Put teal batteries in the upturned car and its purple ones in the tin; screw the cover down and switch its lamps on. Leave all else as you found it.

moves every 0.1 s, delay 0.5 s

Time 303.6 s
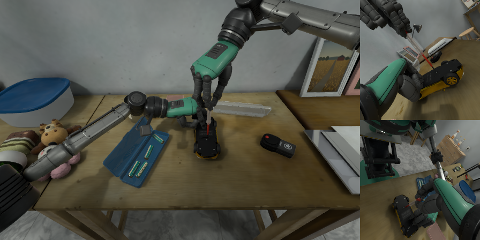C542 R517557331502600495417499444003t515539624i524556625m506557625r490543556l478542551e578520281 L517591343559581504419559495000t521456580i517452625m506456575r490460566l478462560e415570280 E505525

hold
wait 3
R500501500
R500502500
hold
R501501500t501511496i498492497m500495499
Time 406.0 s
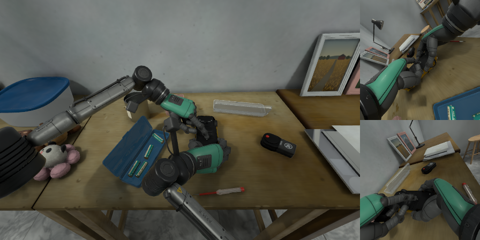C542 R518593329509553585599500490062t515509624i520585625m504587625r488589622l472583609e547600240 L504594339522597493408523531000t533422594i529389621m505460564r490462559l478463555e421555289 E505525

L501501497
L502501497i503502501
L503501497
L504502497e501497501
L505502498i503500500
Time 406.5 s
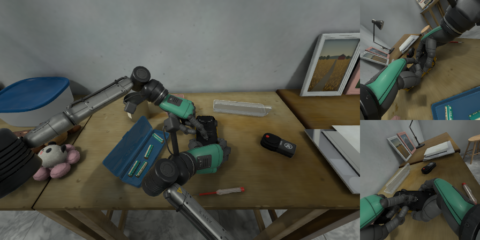C542 R518593329509553585599500490062t514509624i520585625m504587625r488589622l472583609e547600240 L504594338522597493408523531000t533422594i527390621m505460564r490462559l478463555e419555288 E505525

hold
L505503499
L504503500i502498499
L504503501
L503503502i501496498
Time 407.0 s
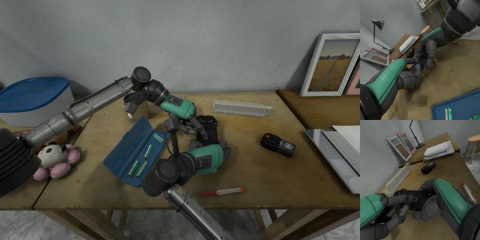C542 R518593329509552585599500490062t515510624i520586625m504587625r487589622l472583609e547600240 L505594337522597493408523531000t533422594i528393623m505460564r490462559l478463555e419555288 E505525

Li501495498
L502503502i500495498
L500502502i500497499
L499500502i499500500
L498500501i499500500
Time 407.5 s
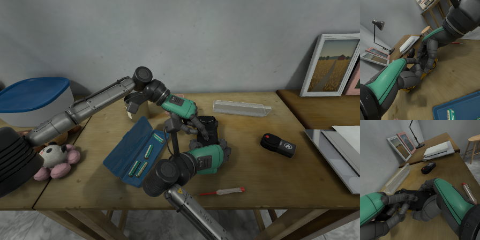C542 R518593329509552585599500489062t515510624i520586625m504588625r487590622l472583609e547600240 L506594338523597492408524531000t533422594i530394623m505460564r490462559l478463555e420555289 E505525

Li499501501
hold
L500499500i500503501
Li500504502
Li500504502
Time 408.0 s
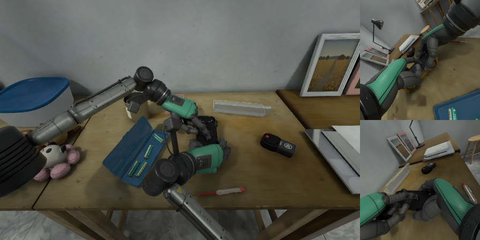C542 R518593329509553585599500490062t515510624i520586625m504588625r488590622l472583609e547600240 L506595339522597493408523531000t533422594i530387620m505460564r490462559l478463555e421554289 E505525

Rt501511500i500493500m500496500r500498500 L500496500i500504502
Rt501500500i500500501m500499500r500500501 L500489500i500505501
Rt500499500i500501500m500501500r500501500l500501500 L499480500500499501500i500504501
Rt500499500i500501500m500502500r500502500l500502500 L497473500500498501500i500499500
Rt500499500i500502500m500502500r500502500l500503500 L494468501501497502500
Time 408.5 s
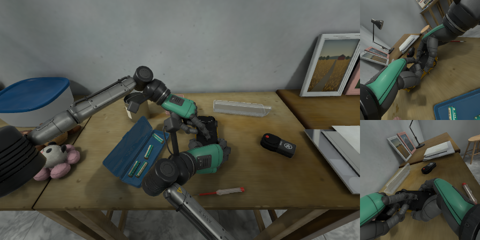C542 R518593329509553585599500490062t515510624i520586625m504588625r488590622l472583609e547600240 L505595339521597493408523531000t533422594i529387620m505460564r490462559l478463555e421554289 E505525

Rt500498500i500503500m500503500r500503500l500503500 L492465501501496502500i500499499e490482501
Rt500490500i500508500m500508500r500508500l500511498 L492463501501496502500
Rt500487500i500510500m500511500r500510500l500514496 L492463501500496502500
Rm500507500r500507500 L493470501500496502500i500499500
Rt500496500m500502500r500501499 L496484500
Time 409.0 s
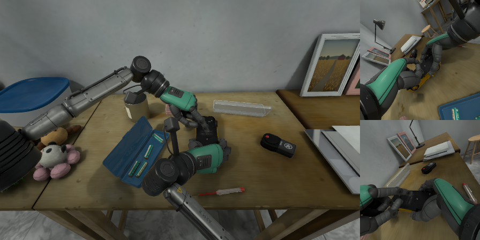C542 R518593329509553585599500490067t515507624i520588625m504590625r487592622l472584609e547600240 L504586339520598493407522529000t533422594i529391622m505460564r490462559l478463555e420552290 E505525

Rm500499500r500498499
Rr500498500
hold
hold
Lt500507508i499501501m500501504
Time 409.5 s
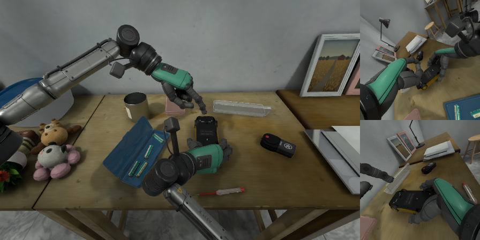C542 R518593329509553585599500490091t515494624i520599625m504600625r487602622l472599605e547600240 L500570340517598496404518523000t533422594i529390621m505460564r490462559l478463555e416544290 E505525

Lt497528524i498502502m500501522r500500501
Lt491556531i496503502m500474552r500500502l501500501
Lt486576520i496504502m501441554r500499505l501499503
Lt486559506m501443533
Lt490536496m501464507
Lm500482499r500499501l500500501
Lr500499501l500500501
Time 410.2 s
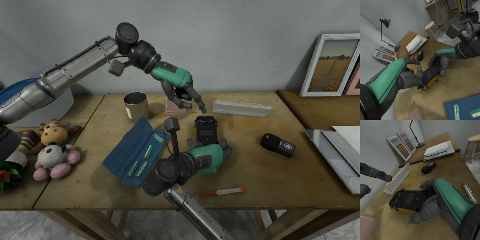C542 R518593329509553585599500490090t515494624i520599625m504600625r487600622l472599605e547600240 L500570340517598496404517523000t533431605i528390622m505462572r490462559l478463555e416543290 E505525

Lr500499501
R500498499 Lt500498501i500506501m500503500r500499502l501499501
R499489496e503498506 L500499499500499501500t500492501i500512501m500510500
R499479493e503497509 L500498499t500489501i500514501m500512500
R501471489499498500500e502498505 L500497499500498501500t500487501i500512500m500512500
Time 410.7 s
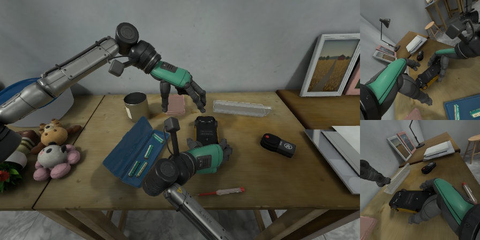C542 R518593329509553585599500490090t515494624i520599625m504600625r487600622l472599605e547600240 L500570340517598496404517523096t515511624i524394624m506399626r490461564l478462558e416543290 E505525

R505468488499495500500e503501499 L500498499500498501500i500511500m500512500
R515465489501490500500 L500498498500498501500i500511500m500512500
R525468492502487500500 L500498498500498501500t500497498i500512500m500512500
R538479502504486501500 Lt500492499i500512500m500512500
R548493511506487501500e553502480 L500498499500498501500t500490500i500512500m500512500
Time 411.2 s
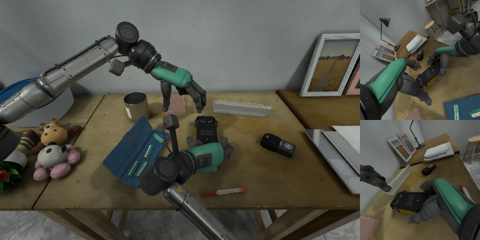C542 R517589328509552585599500490090t515494624i520599625m504600625r487600622l472599605e547599242 L500569340516599496404517522086t515506624i524407626m506403625r490460566l479461559e416543290 E505525

R554500517507488501500e560499474 L500498498t500488500i500506500m500511500
R553501517507488499500e559493473 L501497498500498501500t500489500i500504500m500505500
R547497515505488493500e555487477 L501497499501498501500t500489500m500504500
R539492511502488484500e551482485 L500498499t500500499i500502500m500501500
R529487508500489476500e544478494 L499498499500498501500t500497499i500504499m500504499r500500499l500500499
